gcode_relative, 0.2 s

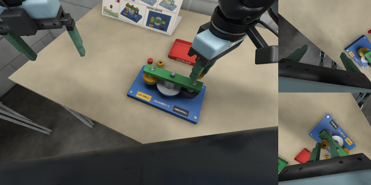R 396 -196 141, -1 -1 -100, -45 89 0, 28. L 469 165 185, 0 0 -100, 0 -100 0, 110. Camera 202 -8 405, 50 -6 -86, -13 -99 0

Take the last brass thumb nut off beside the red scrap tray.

T1 G91 G1 X16.2 Y-4.7 Z-8.5 A0.0 B-0.4 C-20.9 S18.2
